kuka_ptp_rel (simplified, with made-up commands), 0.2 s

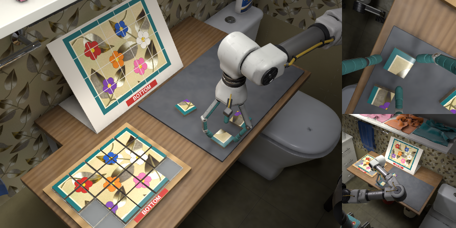R joints 134 67 -113 139 107 -88 79, 435 -258 50, 0 -1 -100, 98 -18 0, 70, tips 0 -41 199, 36 21 199, -36 21 199. Torso joints 246. Base. Camera 204 388 859, 36 -56 -74, -84 -55 1

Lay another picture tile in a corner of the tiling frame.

PTP_REL {A1 -1.86, A2 0.82, A3 -0.77, A4 0.52, A5 -2.29, A6 1.64, A7 0.27}
GRIP(69.9)
